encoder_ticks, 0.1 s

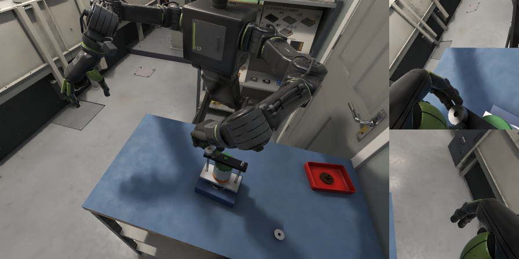R joints 105 19 -90 74 67 -91 76, 619 -104 269, -1 0 -100, 92 -40 -1, 75, tips 15 2 125, 24 92 126, 6 91 126, -10 40 66, -22 39 59. L joints 97 41 -91 54 130 -101 -94, 530 281 203, 0 -1 -100, 38 93 -1, 23, tips 13 -27 124, 24 -65 125, 6 -66 125, -11 -43 56, -22 -42 50. Torso joints 459. Base. Camera 828 417 639, -57 -37 -74, -56 83 2
3248,2265,1024,2887,2808,1012,2913,75,15,2,125,24,92,126,6,91,126,-10,40,66,-22,39,59,3155,2520,1008,2657,3524,902,974,23,13,-27,124,24,-65,125,6,-66,125,-11,-43,56,-22,-42,50,459,0,0,2048

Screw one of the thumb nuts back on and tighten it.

3248,2265,1024,2888,2807,1012,2914,75,15,2,125,24,92,126,6,92,125,-10,40,66,-21,39,59,3171,2631,993,2826,3514,1101,1237,27,14,-24,124,24,-68,125,6,-69,125,-11,-43,55,-22,-42,51,459,0,0,2048
